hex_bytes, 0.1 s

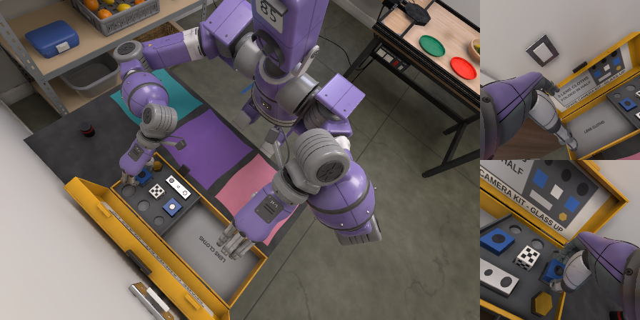R -145 773 278, 0 100 0, -65 0 -76, 37, tips 15 20 124, 23 72 126, 7 72 126, -11 43 55. L 115 511 96, 0 100 0, 66 0 75, 96, tips 15 12 123, 21 -106 124, 4 -106 125, -13 -107 122. Base. Camera 1663, 19 89 41, 98 -21 0

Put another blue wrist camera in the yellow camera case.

80480280F800800800C54800800800800800800800800800800800800800800800800800800000800800800800800800800800800800800800800800800
